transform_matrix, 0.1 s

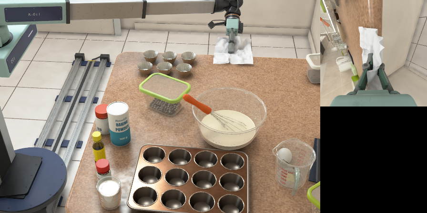R 1002 221 910, 0 -84 -55, 1 55 -84, 2. Base. Camera 933 -1505 1988, -11 77 -63, 99 12 -3
matrix: -1.000 0.006 -0.002 1.002 0.005 0.548 -0.837 0.221 -0.004 -0.837 -0.548 0.910; gripper: 0.002
base: 0.000 0.000 0.000

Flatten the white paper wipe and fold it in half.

matrix: -1.000 0.006 -0.002 1.002 0.005 0.574 -0.819 0.221 -0.003 -0.819 -0.574 0.912; gripper: 0.000
